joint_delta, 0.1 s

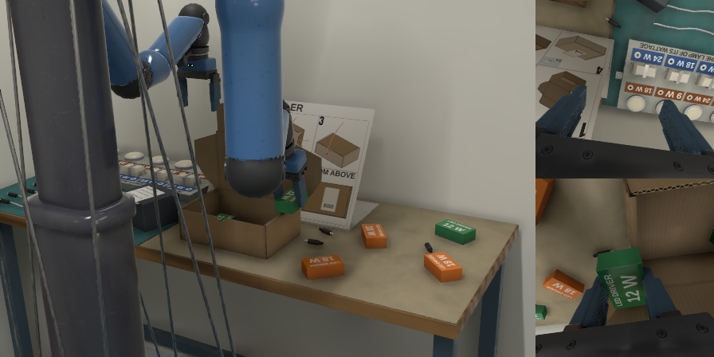R joints -26 -12 111 -8 -80 22, 408 -90 120, 35 2 -94, -7 100 0, 44. L joints 8 30 83 0 -113 -8, 597 287 257, 0 0 -100, 0 100 0, 94. Torso joints 818. Base. Camera -847 -801 670, 81 49 -33, 51 -86 -3

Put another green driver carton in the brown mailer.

R403534467465481613494 L500500501500500500500 B500500500
